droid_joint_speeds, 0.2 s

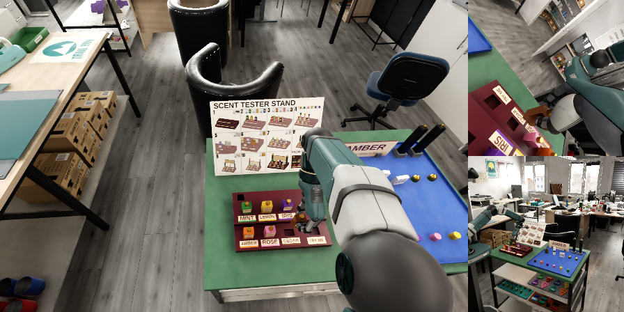R joints -79 49 71 98 162, 153 481 155, -20 -2 -98, 7 -100 0, 17, tips 15 32 124, 20 64 125, 4 64 125. Torso joints 692. Base. Head 87 53. Camera -56 248 776, 3 61 -80, 100 -5 0

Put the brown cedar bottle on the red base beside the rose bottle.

[-0.04, 0.27, -0.06, -0.16, 0.10, 0.98, 0.000, 0.000, 0.000, 0.000, 0.000, 0.000, 0.000, 0.000, 0.000, 0.000, 0.000, 0.000, 0.00, 0.00, 0.00]
